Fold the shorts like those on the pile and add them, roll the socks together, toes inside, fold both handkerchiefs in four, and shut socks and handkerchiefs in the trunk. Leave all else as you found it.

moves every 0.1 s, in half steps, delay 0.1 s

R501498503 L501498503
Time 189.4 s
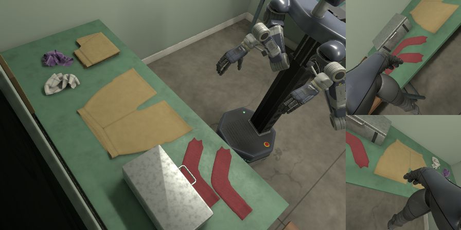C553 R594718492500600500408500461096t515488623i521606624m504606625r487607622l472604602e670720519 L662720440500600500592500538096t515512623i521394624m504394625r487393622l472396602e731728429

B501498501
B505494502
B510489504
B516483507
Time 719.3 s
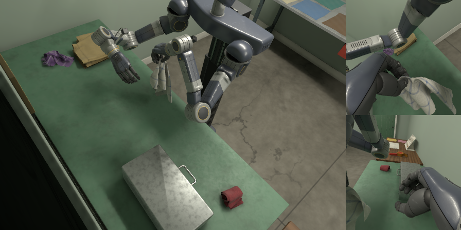C553 R472712465557582495531473409026t515527625i521568625m504568626r488567621l472570609e456725546 L504707489495600507563508423000t515452621i521441626m504443625r487447622l473446609e546714417

R484500518505528488500
R487504520504526487500
R488506522504524484500e513524536
R488510525504524484500
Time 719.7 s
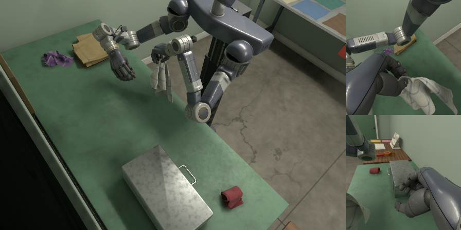C553 R468713468562577485508475404026t515527625i521568625m504568626r488567621l472570609e458730553 L504707489495600507563508423000t515452621i521441626m504443625r487447622l473446609e546714417

R488516527504524484500
R487520529505524483500
R489524530505524483500
R490528532504524484500
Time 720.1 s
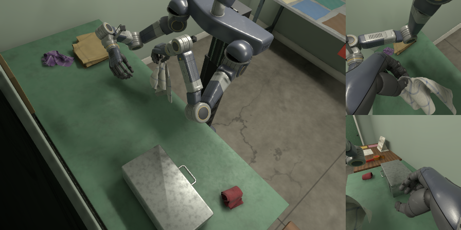C553 R465716473568569475487478403026t515527625i521568625m504568626r488567621l472570609e463737561 L504707489495600507563508423000t515452621i521441626m504443625r487447622l473446609e546714417

R490530534504524484500
R490534537505524483500
R493538540505524483500
R493540543504524484500
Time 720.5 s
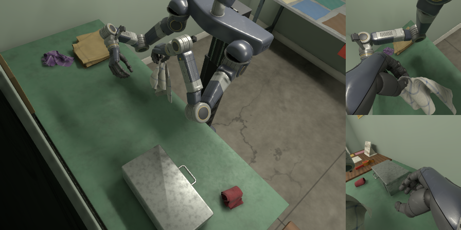C553 R462722480571561464467484407026t515527625i521568625m504568626r488567621l472570609e473746569 L504707489495600507563508423000t515452621i521441626m504443625r487447622l473446609e546714417

R493542543504524484500
R495544544504524484500
R496544548505524483500e567532516
R498546550505524483500
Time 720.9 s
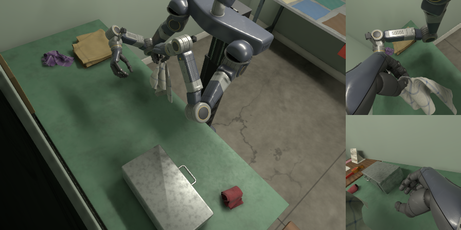C553 R460732489570553452448491415026t515527625i521568625m504568626r488567621l472570609e487755573 L504707489495600507563508423000t515452621i521441626m504443625r487447622l473446609e546714417

R499544548504522484500
R503528530502512491500
R502508510501504499500
hold
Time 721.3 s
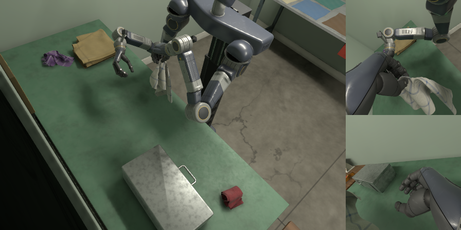C553 R460740498567546442435500424026t515527625i521568625m504568626r488567621l472570609e501761573 L504707489495600507563508423000t515452621i521441626m504443625r487447622l473446609e546714417

hold
R504504501499504499500 L498494490506490500500
R506510503496508496500 L496490480511480500500
R506512503496510496500 L498490476514476499500
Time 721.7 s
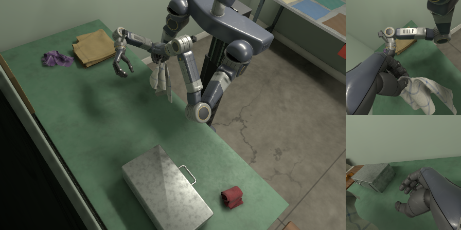C553 R460741498566546441434500425026t515527625i521568625m504568626r488567621l472570609e502762572 L503707488495600508565509425000t515452621i521441626m504443625r487447622l473446609e547715417

R506512503496510496500 L498492476513476498500
R506512503496510496500 L495492476511476500500
R506512503494510497500 L493490478511476500500
R506512503496510499500 L495490479513476498500
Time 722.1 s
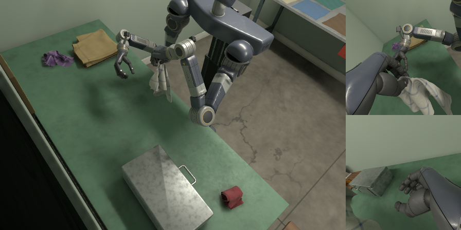C553 R460743498563542435428500430026t515527625i521568625m504568626r488567621l472570609e510764569 L502705483494598517578515439000t515452621i521441626m505443625r487447622l473446609e551717415

R506512503497510497500 L496490478513476498500
R506512503496508496500 L495492476511478500500
R506512503496508496500 L495492476511478500500
R506512503496510496500 L493492478511476500500e519508491
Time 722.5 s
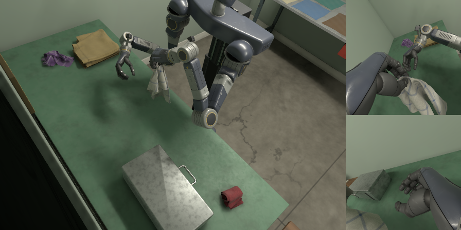C553 R461746499559538429423499436026t515527625i521568625m504568626r488567621l472570609e517766564 L500703478491597525588519456000t516452621i521441626m505443625r487447622l473446609e555720414

R506512503496510496500 L493492478513476498500e518506492
R506512503496510496500 L496492478513476498500e515508495
R506512503496510496500 L496492478513476501500e517510496
R506514503496510496500 L493494478513476501500
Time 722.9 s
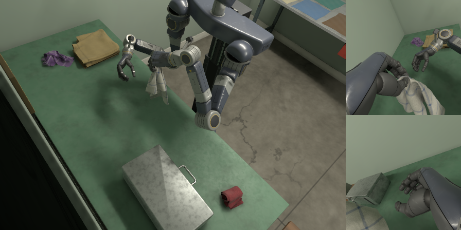C553 R461749499555533423419499442026t515527625i521568625m504568626r488567621l472570609e524767558 L498701473487594532594522474000t516452621i521441626m505443625r487447622l473446609e558721413

R507512504496510496500 L493494478513478498500
R507512501497510497500 L495494479513478498500
R507514501497510497500 L495494479511476500500
R506512503494510497500 L493494478511476500500
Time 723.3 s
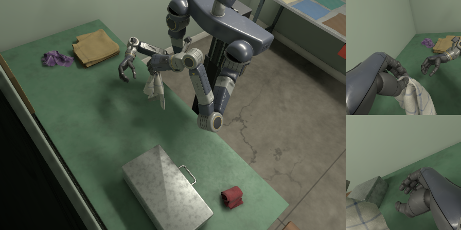C553 R462752499549529418414500448026t515527625i521568625m504568626r488567621l472570609e531766552 L496700468482590538597522493000t516452621i521441626m505443625r487447622l473446609e561723412

R506512503494510497500 L493496478513476498500
R508514500494510497500 L493496478513476498500
R510512498493510499500 L493494478511476500500
R510512498493510499500 L495494479511476500500
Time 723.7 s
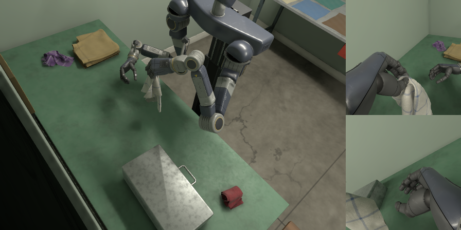C553 R463755499543525413410500455026t515527625i521568625m504568626r488567621l472570609e538764545 L494699463475587543597521513000t516452621i521441626m505443625r487447622l473446609e563725412

R510512498494510497500e525484464 L495496479513478498500
R511512497494508497500 L493496478513478498500
R513514495494508497500 L493496478513476498500
R513514495494510497500 L492496479511476500500
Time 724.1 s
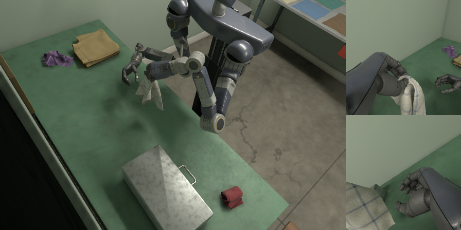C553 R465757498537520409407499462026t515527625i521568625m504568626r488567621l472570609e544761537 L492698458468583546593518532000t516452621i521441626m505443625r487447622l473446609e565725412

R513512495493510499500 L492496479511476500500
R513512495493510499500 L495496479513476498500
R513514495494510497500 L495496479513476498500
R514514494494510497500 L492496479511476500500e504496496
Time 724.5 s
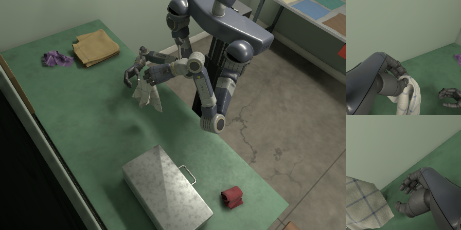C553 R467760496530515406405499469026t515527625i521568625m504568626r488567621l472570609e550757530 L490697453461579547586513550000t516452621i521441626m505443625r487447622l473446609e565726412

R514514491494510497500 L492496479511478500500
R514512491494510497500 L492496479513478498500
R515512492494510497500 L492496479513476498500
R515512492493510499500 L492498479511476500500
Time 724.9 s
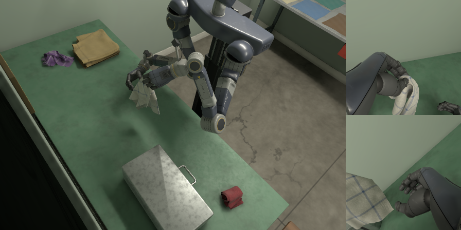C553 R470763494523510403403500477026t515527625i521568625m504568626r488567621l472570609e555752525 L487697448453575547576506565000t516452621i521441626m505443625r487447622l473446609e565725412

R515512492493510499500 L492498482511478500500
R510508495 L495498490507486498500
hold
hold
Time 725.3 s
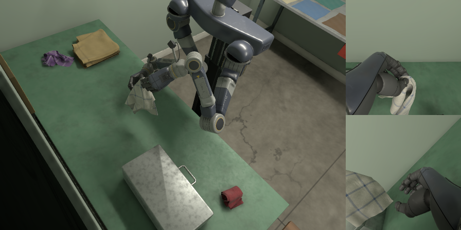C553 R472765492517505402401500483026t515527625i521568625m504568626r488567621l472570609e559747521 L486696443447572545565500576000t516452621i521441626m505443625r487447622l473446609e564724412

hold
hold
hold
R500498503 L502498504
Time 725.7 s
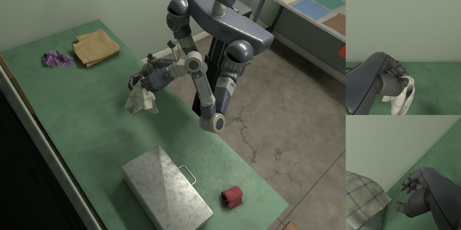C553 R472765492517506402401500483026t515527625i521568625m504568626r488567621l472570609e559747521 L485696443447572545565500576000t516452621i521441626m505443625r487447622l473446609e564724412

R499498504
hold
hold
hold
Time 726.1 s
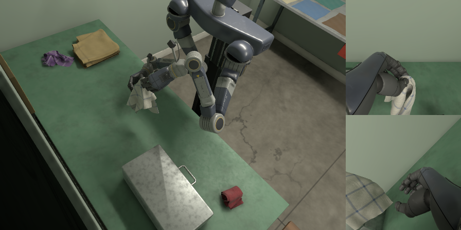C553 R472765492517506402401500483026t515527625i521568625m504568626r488567621l472570609e559748521 L485696444447572545565500576000t516452621i521441626m505443625r487447622l473446609e563724412

hold
hold
hold
hold
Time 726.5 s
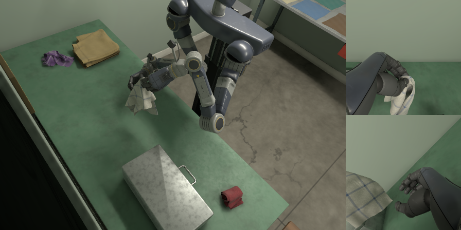C553 R472765492517506402401500483026t515527625i521568625m504568626r488567621l472570609e559748521 L485696444447572545565500576000t516452621i521441626m505443625r487447622l473446609e563724412

hold
hold
hold
hold
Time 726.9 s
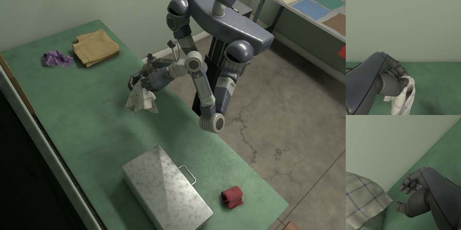C553 R472765492517506402401500483026t515527625i521568625m504568626r488567621l472570609e559748521 L485696444447572545565500576000t516452621i521441626m505443625r487447622l473446609e563724412

hold
hold
hold
hold
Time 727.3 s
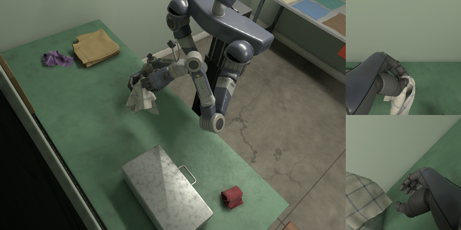C553 R472765492517506402401500483026t515527625i521568625m504568626r488567621l472570609e559748521 L485696444447572545565500576000t516452621i521441626m505443625r487447622l473446609e563724412

hold
hold
hold
hold
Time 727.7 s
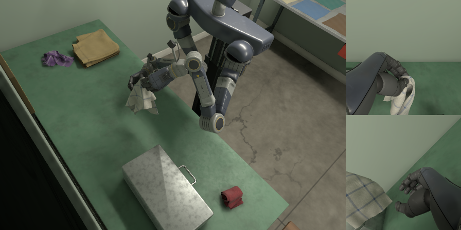C553 R472765492517506402401500483026t515527625i521568625m504568626r488567621l472570609e559748521 L485696444447572545565500576000t516452621i521441626m505443625r487447622l473446609e563724412

hold
hold
hold
hold
R500508494500508500500t500499500r500501500e502488483 L499498504500496500500
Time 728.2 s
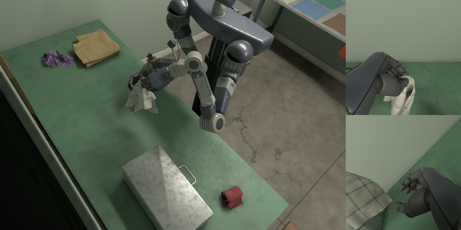C553 R472765492517506402401500483026t515527625i521568625m504568626r488567621l472570609e559748521 L485696444447572545565500576000t516452621i521441626m505443625r487447622l473446609e563724412

R498518487500514500500i500501500m500501500r500502500l500501500e509476473 L496496504501492501500
R496520483500516500500 L496496504501490501500
R496520483500516500500t501498500i500501500l500501500 L496496504499490501500
R498520482500518500500 L495496506499490501500
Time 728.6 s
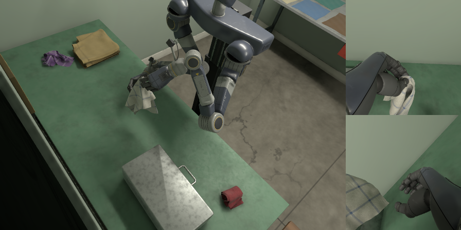C553 R471769489507506400400500493028t514526625i521568625m504568626r488569621l472571609e560744517 L484696444444571542560500580000t516452621i521441626m505443625r487447622l473446609e562723412

R498518482503518500500i500501500m500501500r500501500l500501500 L495498506500490500500
R498516482503516500500 L496498504501490501500
R496514480500516500500t500499500i500501500m500502500r500501500l501502500e511480488 L494496503501490501500
R496514480500516500500i500501500e514482494 L494496503500490500500
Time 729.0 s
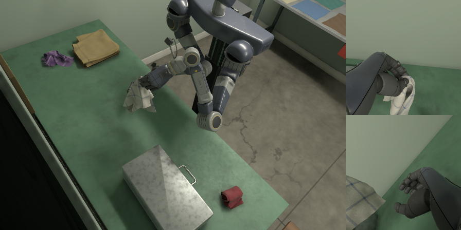C553 R469773485494507400400500506030t515524625i521569625m504569626r488570621l472572609e562738512 L483695444440570538554500584000t516452621i521441626m505443625r487447622l473446609e560722412

R498514479500516500500i500501500r500501500l500501500e514482494 L495496506500490500500
R499514477500518500500e514482497 L495496506500490500500
R498512476501518499500t500499500i500501500r500501500l500501500e516484501 L496498504500490500500
R498510476501516499500e514488502 L496496504501490501500
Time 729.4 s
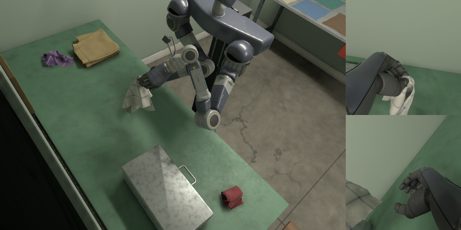C553 R468776479481507402402500519032t515524625i521570625m504571626r487571621l472573609e565734511 L481695444438571534548500588000t516452621i521441626m505443625r487447622l473446609e557720412

R496510475501516501500t500499500i500501500m500501500r500501500e511490500 L495496506500490503500
R497510473501516501500e508488497 L494496503499490501500
R499510472500516500500t500499500i500501500l500501500e505488494 L496496504500490500500
R499508472500518500500e502486491 L496496504500490500500
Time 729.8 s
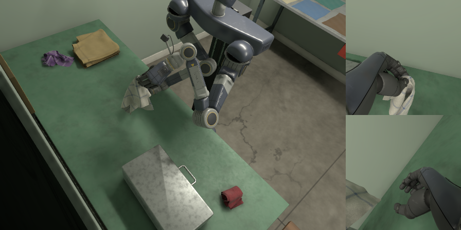C553 R467778473470508405405500530034t515523625i521571625m504572626r487572622l473574609e568731511 L480694444434570529541500591000t516452621i521441626m505443625r487447622l473446609e555718413

R496508472501518499500t500499500m500501500r500501500e498486487 L495498506500490500500
R497508470501516499500e495486482 L495496506500490500500e494482497
R497506473500514500500e491486481 L496496504501490501500e497480494
R498502485500510500500e494490486 L497498503
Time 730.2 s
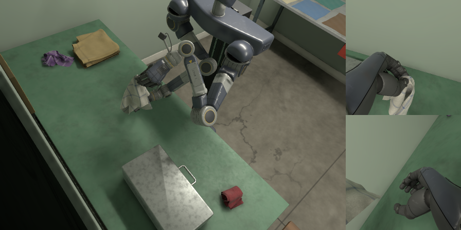C553 R465781467458509410409500542035t515522625i521572625m504572626r487573622l473574609e568728508 L479694445432569524534500594000t516452621i521441626m505443625r487447622l473446609e552715413

hold
hold
hold
hold
R501500501 L501498501
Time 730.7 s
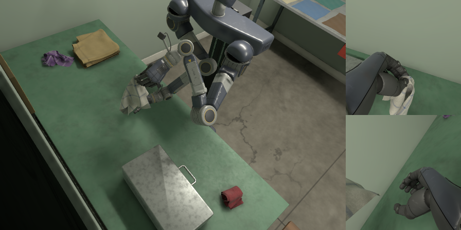C553 R465781465455509411411500545035t515522625i521572625m504572626r487573622l473574609e567727506 L478694445432569523532500595000t516452621i521441626m505443625r487447622l473446609e552714413

hold
hold
hold
hold
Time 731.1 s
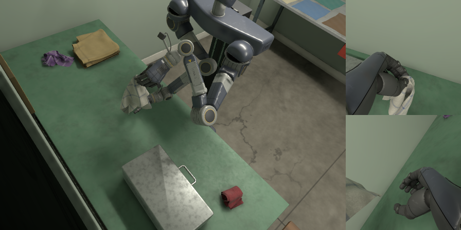C553 R465781465455509411411500545035t515522625i521572625m504572626r487573622l473574609e567727506 L478694444432569524532500595000t516452621i521441626m505443625r487447622l473446609e552714413

R500498503
hold
hold
hold
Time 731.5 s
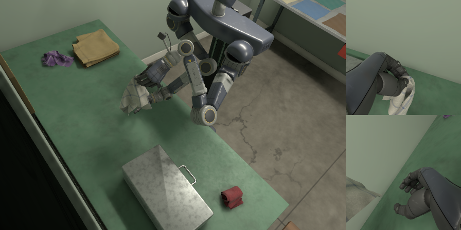C553 R465781465455509411411500545035t515522625i521572625m504572626r487573622l473574609e567727506 L478694444432569524532500595000t516452621i521441626m505443625r487447622l473446609e552714413

hold
hold
hold
hold
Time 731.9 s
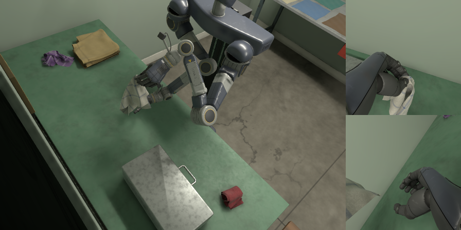C553 R465781465455509411411500545035t515522625i521572625m504572626r487573622l473574609e567727506 L478694444432569524532500595000t516452621i521441626m505443625r487447622l473446609e552714413

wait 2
Re509516522
Re519532544
Re518536552
Re512534549
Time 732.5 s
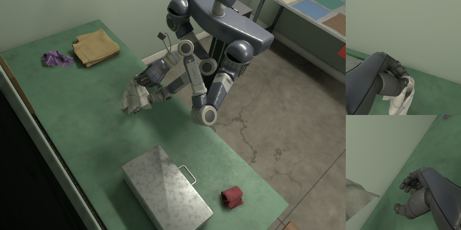C553 R465781465455509411411500545035t515522625i521572625m504572626r487573622l473574609e569730511 L478694444432569524532499595000t516452621i521441626m505443625r487447622l473446609e552714413

Re508532548
Re505532545
Re502526537
hold
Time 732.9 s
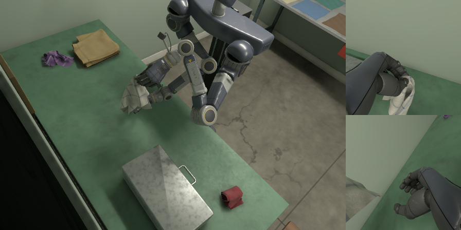C553 R465781465455509411411500545035t515522625i521572625m504572626r487573622l473574609e572737522 L478694445432569524532500595000t516452621i521441626m505443625r487447622l473446609e552714413

hold
hold
hold
hold
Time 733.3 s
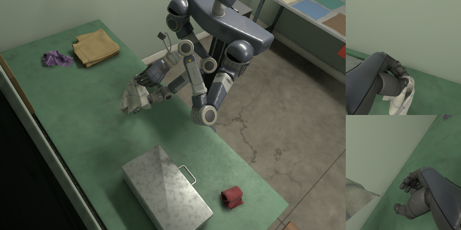C553 R465781465455509411411500545035t515522625i521572625m504572626r487573622l473574609e572739524 L478694444432569524532500595000t516452621i521441626m505443625r487447622l473446609e552714413

hold
R497498489499504501500t500499500l500501500
R493498475497506503500i500501500
R495496471494508503500
R495494473494508503500t500499500m500501500r500501500
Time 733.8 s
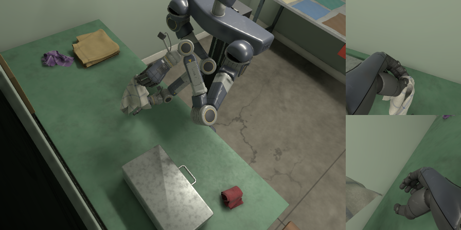C553 R464781461452507412412500548036t515521625i521572625m504572626r487573622l473575609e570738520 L478694445432569523532500595000t516452621i521441626m505443625r487447622l473446609e552714413

R496492478494508503500
R495490482494508503500
R495488487494506503500
R497488492492506506500
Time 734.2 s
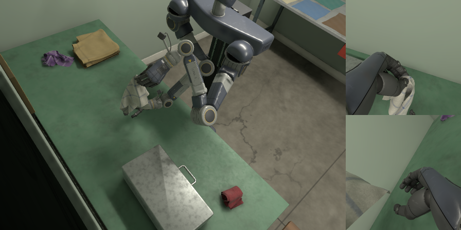C553 R463779456447502415415500553037t515521625i521573625m503573626r487574622l473575609e567734513 L478694444432569524532500595000t516452621i521441626m505443625r487447622l473446609e552714413

R498484493489506506500e488504492
R498478493488506508500
R498474496486506509500
R497472497486504509500
